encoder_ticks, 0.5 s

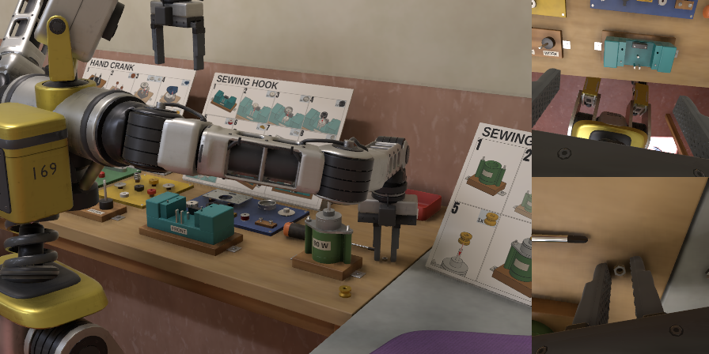R joints 74 60 -83 82 -97 82 -10, 483 -383 13, 0 0 -100, 52 -85 0, 20. L joints 142 21 -103 93 -42 96 -112, 346 52 367, 0 0 -100, 0 -100 0, 110. Torso joints 374. Base. Camera -667 -1100 608, 71 64 -31, 67 -74 0
2890,2729,1103,2976,944,2980,1936,20,3667,2289,874,3101,1574,3141,777,110,374,0,0,2048

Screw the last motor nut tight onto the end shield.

2890,2730,1103,2980,943,2980,1938,0,3667,2289,874,3101,1574,3141,777,110,374,0,0,2048
